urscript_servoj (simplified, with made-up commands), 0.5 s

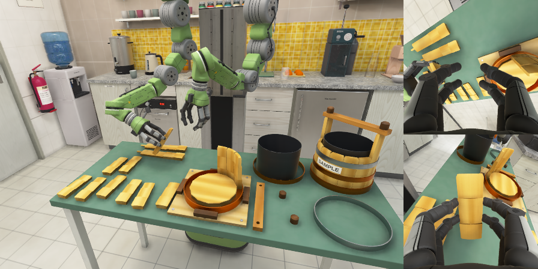R joints 30 -15 53 41 102 -138 4, 408 -178 922, 0 84 -54, 94 19 29, 39, tips 18 -27 146, 18 27 146, -18 27 146, -18 -27 146. L joints -28 -10 41 88 128 152 35, 413 -25 1013, 0 -20 -98, 40 90 -18, 34, tips 19 25 147, 18 -25 147, -18 -25 147, -18 25 147. Torso joints 843. Base. Camera 1228 248 1370, -87 -26 -43, -27 96 -4
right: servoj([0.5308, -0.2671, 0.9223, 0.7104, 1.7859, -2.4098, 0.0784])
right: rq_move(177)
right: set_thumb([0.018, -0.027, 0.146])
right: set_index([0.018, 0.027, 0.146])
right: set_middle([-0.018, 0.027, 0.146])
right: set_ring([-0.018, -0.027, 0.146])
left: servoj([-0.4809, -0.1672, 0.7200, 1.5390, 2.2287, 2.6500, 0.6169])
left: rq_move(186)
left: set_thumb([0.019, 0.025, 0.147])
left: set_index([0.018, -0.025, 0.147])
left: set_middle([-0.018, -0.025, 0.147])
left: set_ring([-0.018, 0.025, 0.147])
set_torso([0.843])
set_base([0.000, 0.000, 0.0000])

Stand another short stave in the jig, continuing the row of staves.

right: servoj([0.4277, -0.3238, 0.9509, 0.5402, 2.0036, -2.3235, 0.3323])
right: rq_move(207)
right: set_thumb([0.018, -0.019, 0.144])
right: set_index([0.018, 0.014, 0.143])
right: set_middle([-0.018, 0.015, 0.143])
right: set_ring([-0.018, -0.015, 0.143])
left: servoj([-0.5611, -0.1011, 0.5649, 1.6761, 2.3013, 2.6279, 1.1517])
